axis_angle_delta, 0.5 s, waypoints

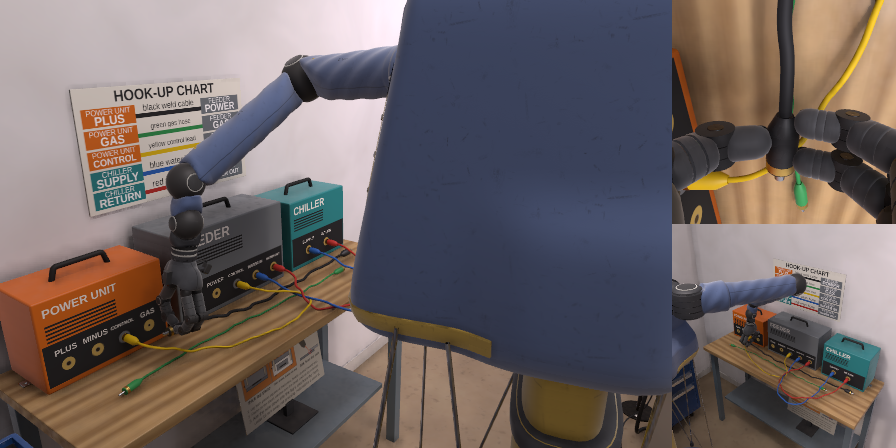R 719 -135 76, 9 16 -98, -96 28 -4, 15, tips 0 -20 159, 15 16 161, -15 18 161. Base. Camera -77 784 719, 36 -88 -31, -93 -38 -1

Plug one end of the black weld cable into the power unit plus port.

position: 0.7 8.0 10.0; rotation: 0.16 -0.37 -0.91 35.6; gripper: 0.0; thumb: 0.0 1.5 -0.8; index: 0.0 -1.2 -0.6; middle: 0.0 -1.4 -0.7
base: 0.0 0.0 0.0
